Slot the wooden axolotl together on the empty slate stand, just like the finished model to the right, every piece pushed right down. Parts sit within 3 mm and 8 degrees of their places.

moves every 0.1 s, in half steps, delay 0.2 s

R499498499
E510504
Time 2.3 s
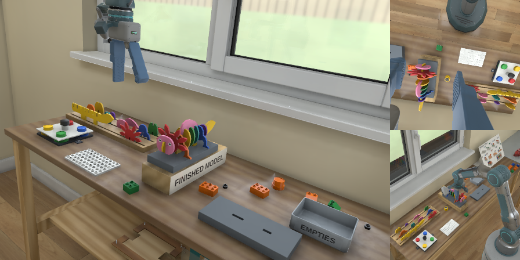C521 R452549459500600500428500570090e396434401

E536515
E569529
E598541
E610546
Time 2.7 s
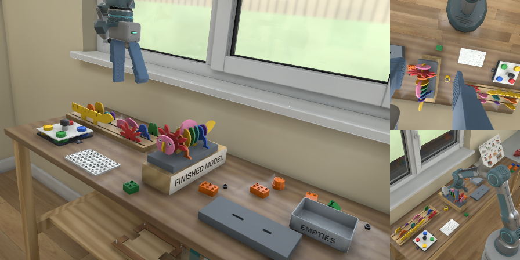C521 R452549459500600500428500570090e396434401

E602542
E574530
hold
hold
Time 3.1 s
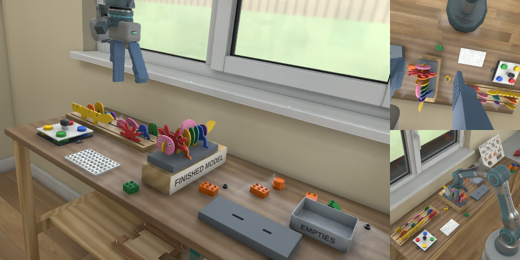C521 R452549459500600500428500570090e396434401

hold
hold
hold
hold
hold
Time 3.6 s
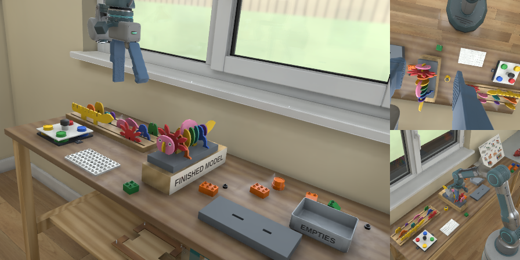C521 R452549459500600500428500570090e396434401

B504501500
B515505500
B530510500
B544514500
B552516500
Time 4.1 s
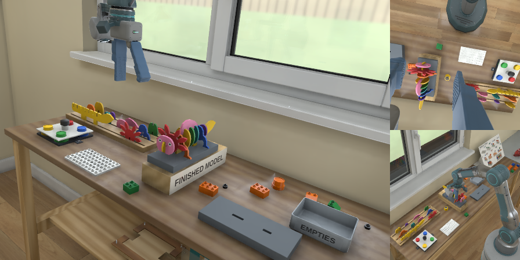C521 R455549467500600500428500570090e399434407

B555517500
B553517500
B547515500
B536511500
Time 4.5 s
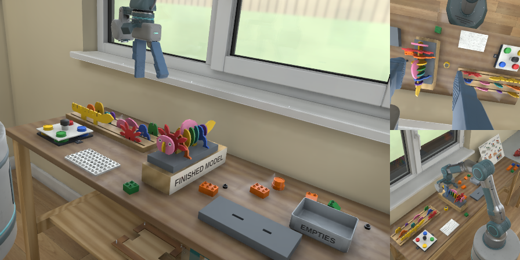C521 R465549486499600500428500570090e410434428

B521507500
hold
hold
hold
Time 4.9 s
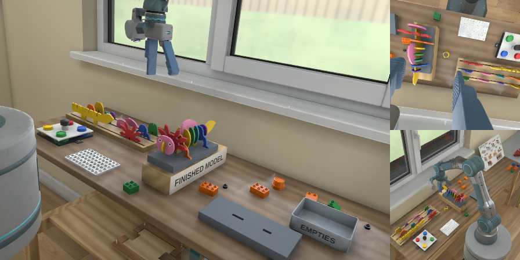C521 R469549496500600499428500570090e414434437

hold
hold
hold
hold
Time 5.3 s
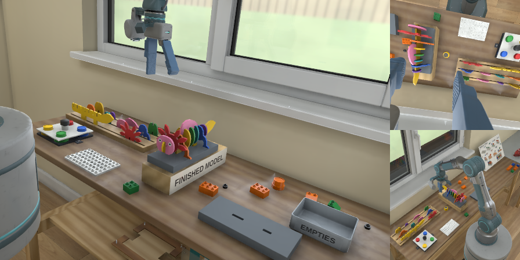C521 R469549495500600500428500570090e414434437

R474512519500516500460
R448526541500532500460
R435534551500538500460
R435532550501540498500
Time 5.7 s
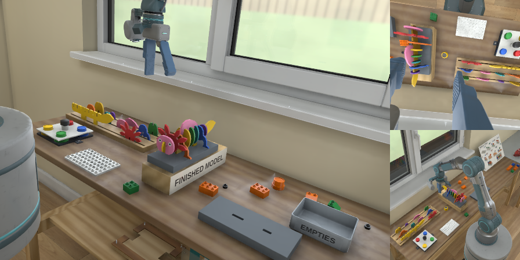C521 R463553501500600499439500579084e413435440

R435530549502540501460
R435528549502538501466
R437528549502538501500
R436528549502538501500
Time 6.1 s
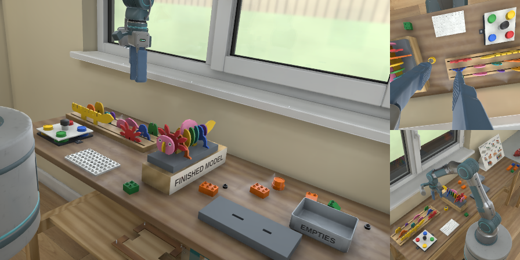C521 R449560512500600499464501593044e410437447

R436528550502538501500
R437528549502540501500
R438528549502540500500
R436528549502538500500
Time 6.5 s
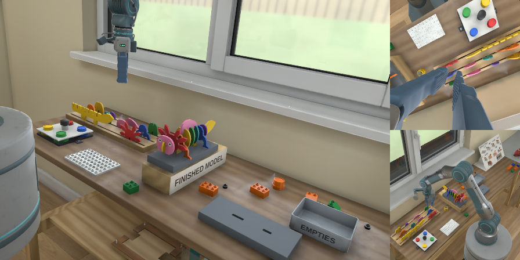C521 R436566523500600499493501600017e406441456

R436528547502538500500
R437528548502538500500
R438528548502540500500
R437530547500540502500
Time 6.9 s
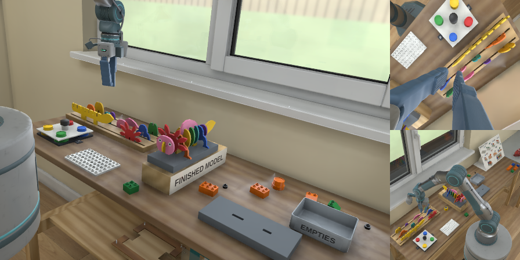C521 R423573534500600500521500598017e401446464

R438532549500538502500
R442536547502538499500
R446544542502538499500
R453550532503536501500
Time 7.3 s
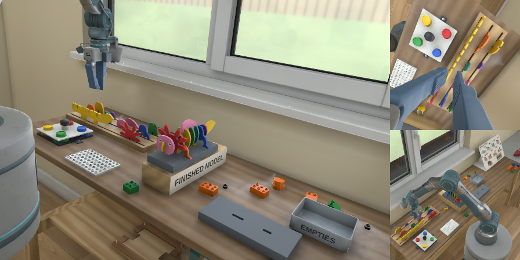C521 R412579543500600499545501589017e395453473

R473544518501524502500
R492532506
R499516498
hold
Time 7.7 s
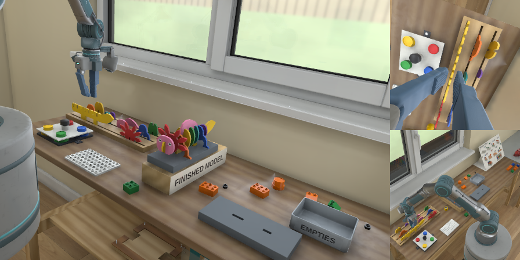C521 R406590548500600499560501580017e393460480

hold
R500496497
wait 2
R501496494
R501494494
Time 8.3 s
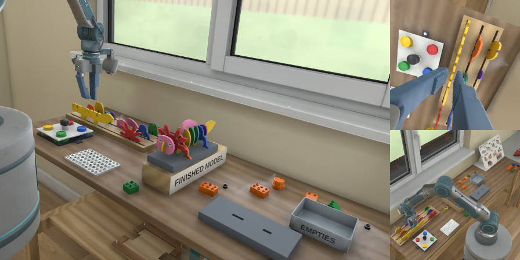C521 R406590548500600499560501580017e393460480

hold
hold
hold
R502510499
R502522499502500499500
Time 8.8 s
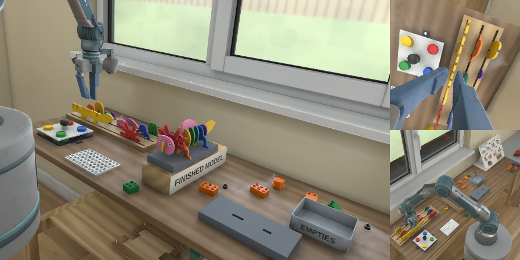C521 R406589548500600499560501580017e393460480

R502528499
R502528499
R500534497
R500538497
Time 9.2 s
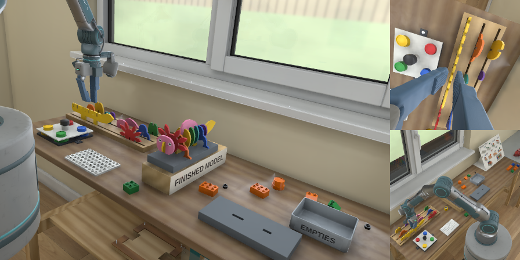C521 R406594548500600500560500580017e394463482

R498540497
R499538498
R499532496
R499522496
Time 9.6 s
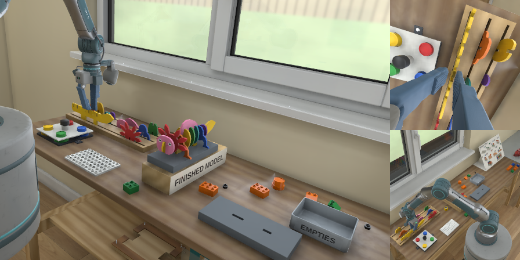C521 R406603548500600500560500580017e394469486

R499510496
hold
hold
R500496497500500500483
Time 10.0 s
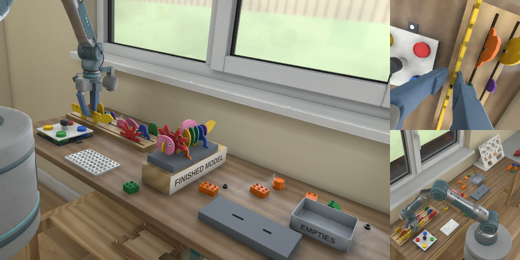C521 R406608548500600500560500580017e394471487

hold
hold
hold
hold
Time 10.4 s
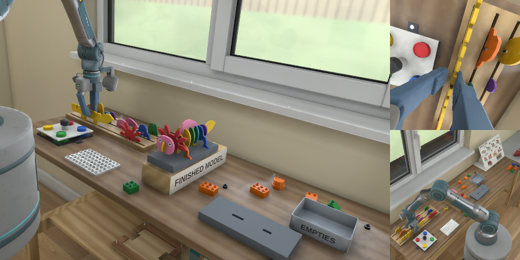C521 R406607548500600500560500580005e394471487

hold
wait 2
R499482498
R499464498
R500432497
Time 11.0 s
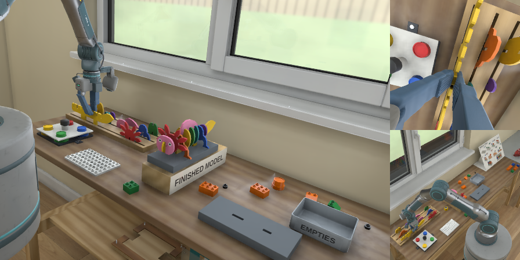C521 R406607548500600500560500580005e394470487

R504410492
R526408471
R551422448
R566434431
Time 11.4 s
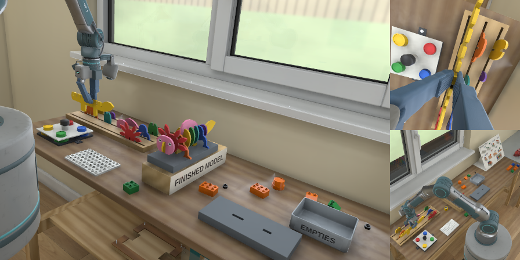C521 R409589544500600500560499580005e394459479

R570440426
R573446424
R575450423
R575454423
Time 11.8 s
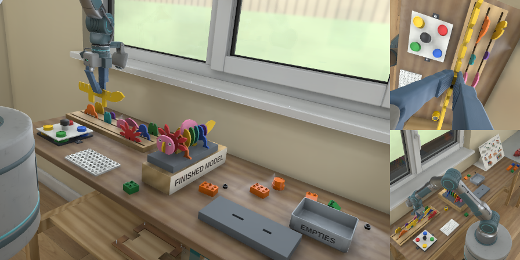C521 R424577529500600501560499580005e401448466

R575456420
R575456420
R577458419
R578462420
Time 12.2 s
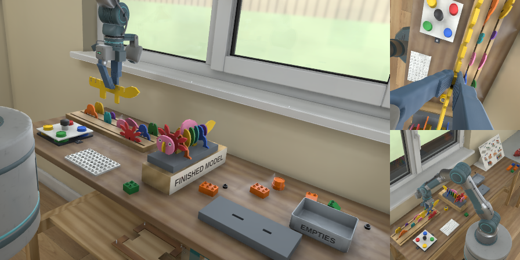C521 R437569515500600501560500580005e406440453

R579464419
R578466417
R578468417
R578470417
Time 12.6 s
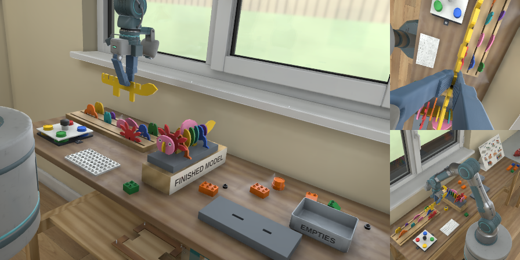C521 R453562498500600501560500580005e410435441

R580474416
R580476416
R580478416
R580482416
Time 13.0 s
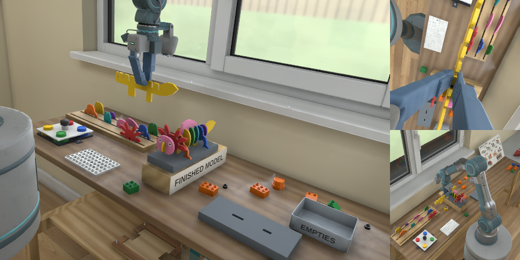C521 R470557481499600501560500580005e415432432

R583484417
R581488415
R580492416
R580496416
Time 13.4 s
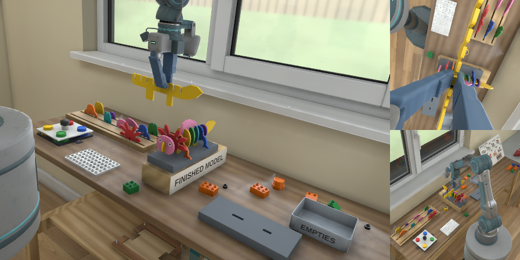C521 R489553461499600501560500580005e421433425

R580500416
R580504416
R580508416
R580512416
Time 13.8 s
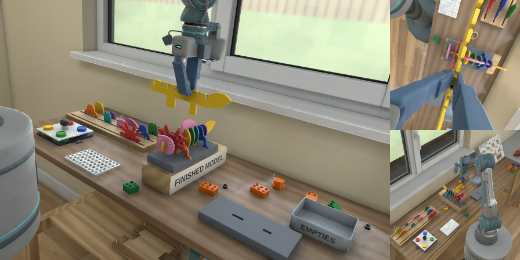C521 R506554444499600501560500580005e430436419

R578518417
R575526420
R573532421
R573540424
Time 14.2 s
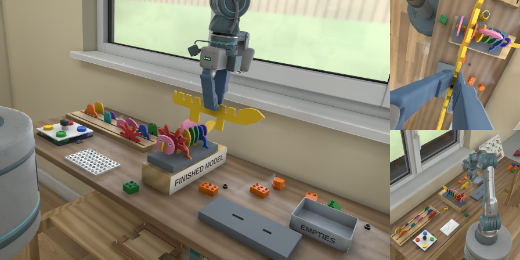C521 R522559427499600501560500580005e442443413

R571548425
R567558428
R561566435
R556576441
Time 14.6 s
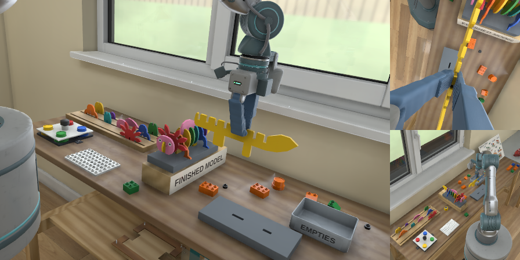C521 R535568413499600501560500580005e455454407

R549584449
R537596460
R526598471
R512576486
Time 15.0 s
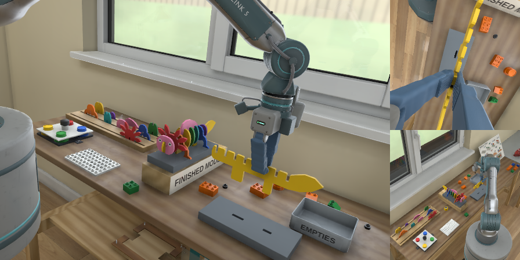C521 R546586401499600501560500580005e467470401

R504546495
R498518501
hold
R497496502500498500500
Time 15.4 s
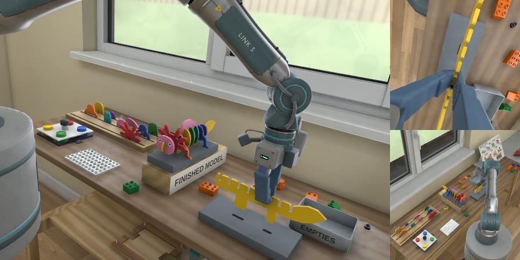C521 R548598399500600500560500580005e471477400

R497498500
R497498500500500500500
R497500500
R497508500
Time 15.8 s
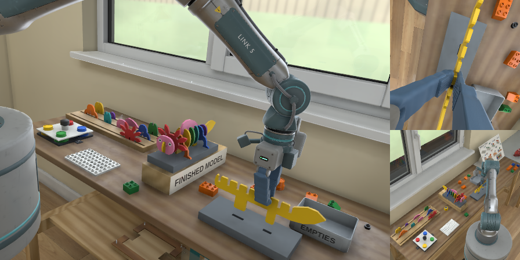C521 R548598399500600500559500580005e471478400

R499520498502500499500
R499522498
R497516500
R497508500
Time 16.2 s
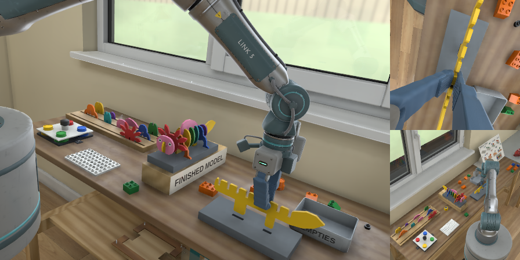C521 R548602399500600501560499580005e472480400

R497504500
R497502500
R497504500
R497508500
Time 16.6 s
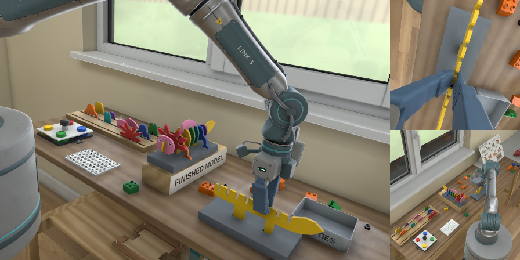C521 R548603399500600501560499580005e472481400

R498508501
R498508501
R497508500
hold
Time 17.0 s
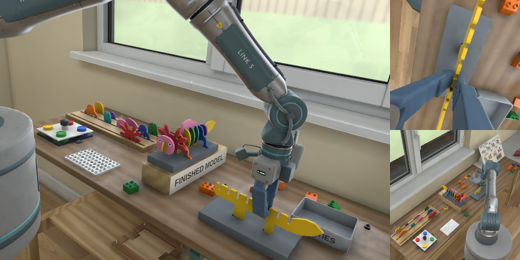C521 R548606399500600501560499580005e473482400

hold
hold
hold
R497486500
R497472500
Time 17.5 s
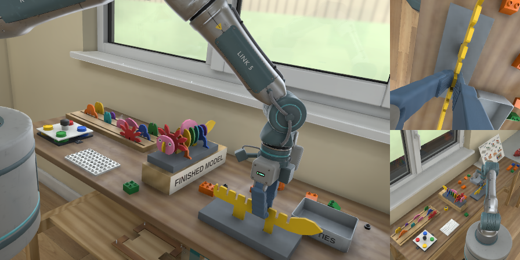C521 R548606399500600501560499580005e473483400

R497474500
R497488500
hold
R498496501
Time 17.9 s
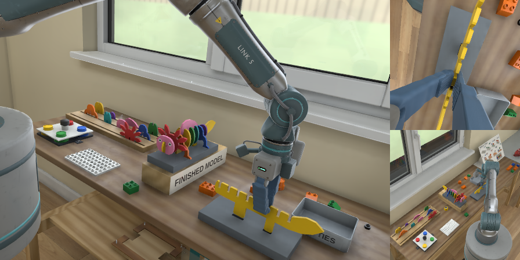C521 R548603399500600501560499580005e472480400

hold
hold
R496496501
R494496502
hold
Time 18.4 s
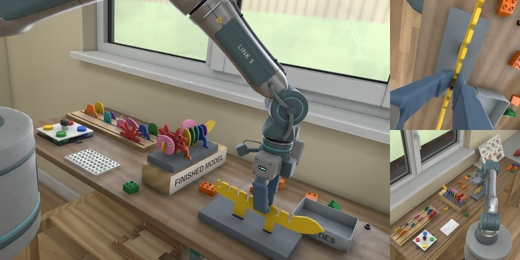C521 R548603399500600501560499580005e472480400

hold
hold
R496498501498500497500
R496500501495500494500
R497500502
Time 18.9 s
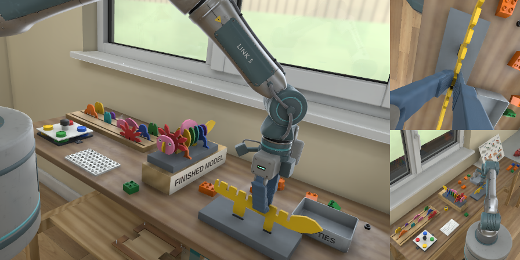C521 R548603400501600500560499580005e472480400

R498500501498500497500
R497504500
R497504500
R497506500
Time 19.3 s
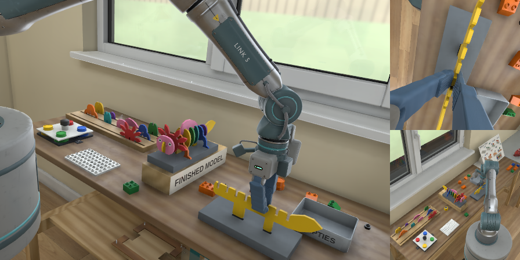C521 R548604400503600498560499580005e472479401

R497508500
R497510500
R497508500
hold
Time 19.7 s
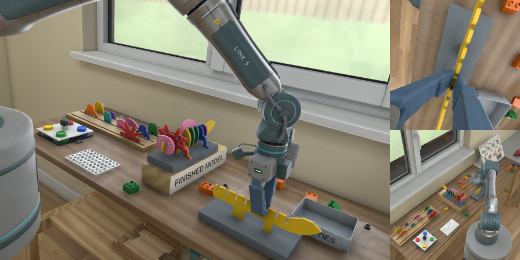C521 R548606400503600498560499580005e472481401

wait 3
R497498500
hold
hold
R497500500500500500510
hold
hold
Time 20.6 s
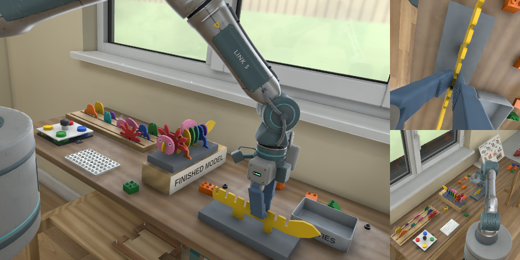C521 R548607400503600498560499580005e473481401

hold
hold
hold
hold
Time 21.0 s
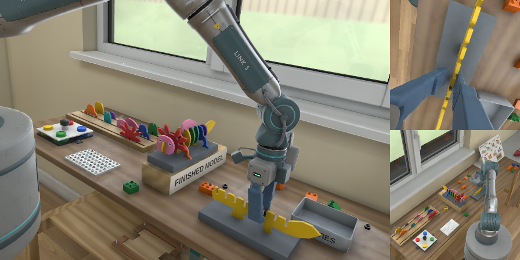C521 R548607400503600498560499580016e473481401

hold
R498482501
R498466501
R498450501
R497444500
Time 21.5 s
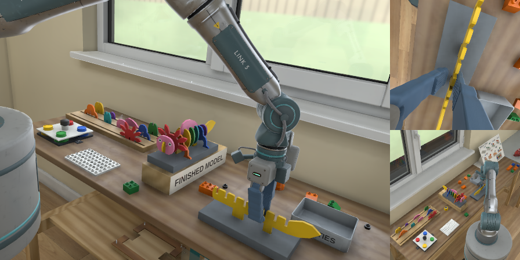C521 R548604400503600498560499580016e472479401

R497440500
R495436504
R479430525
R461424548
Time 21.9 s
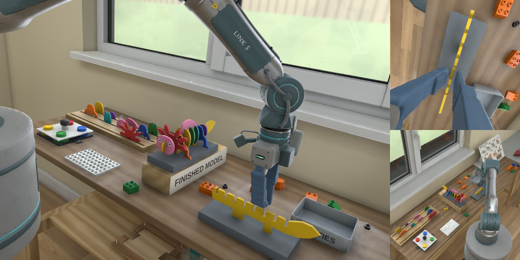C521 R547593400504600498560499580016e468472401

R447428566
R441438572501500502500
R438446578
R435452580
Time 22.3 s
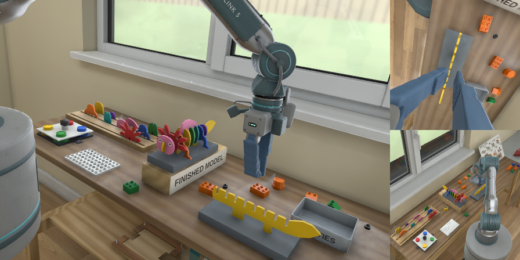C521 R539580411504600498559499580016e458459408

R434456583
R434462583
R433466584
R431470585
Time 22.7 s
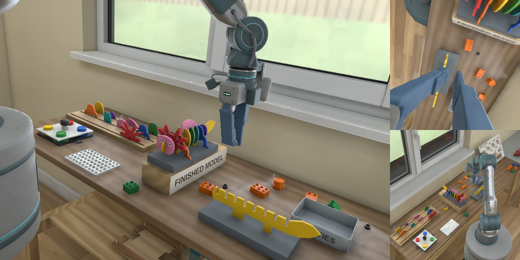C521 R525570430504600498560499580016e448448415

R432474587502500503500
R431478588
R429482586
R429486586
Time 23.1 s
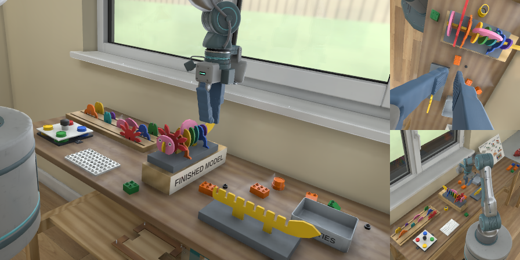C521 R513565445503600499560499580016e438442423

R431492588
R429494589
R429498589501500502500
R429502586
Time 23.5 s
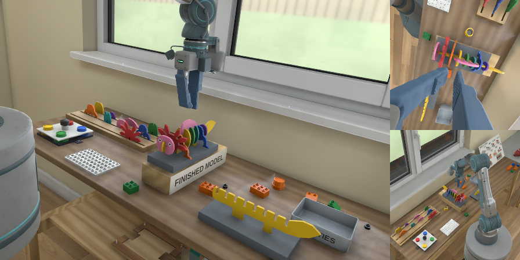C521 R499563464503600499560499580016e430440430

R429508586
R430512586502500503500
R430514586
R432518587
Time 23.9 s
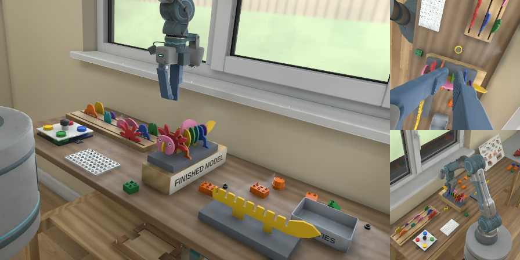C521 R484564482502600499560500580016e425440439

R433522584
R433528584
R434532583
R434534583
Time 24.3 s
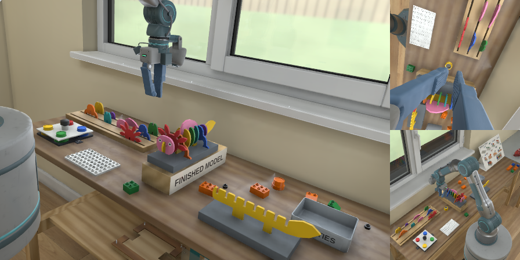C521 R469570503501600499560500580016e421443449

R436538579
R437544576
R438550575504500502500
R442554573
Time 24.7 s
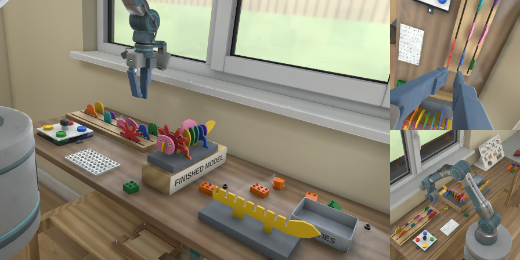C521 R457577518501600499560500580016e417450461

R447564566
R454570556501500502500
R474558532
R492538509
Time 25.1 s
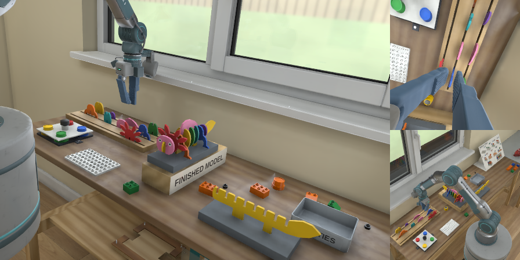C521 R444592535500600499560500580016e414461474

R502516496
hold
hold
hold
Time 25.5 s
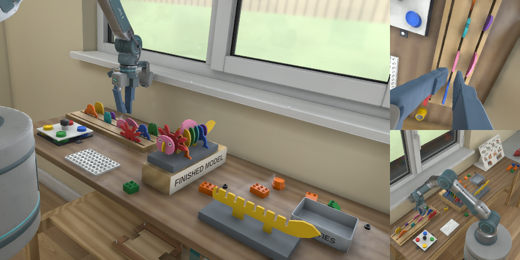C521 R443597536500600500560500580016e414464477

hold
hold
R502498496
hold
R502498496
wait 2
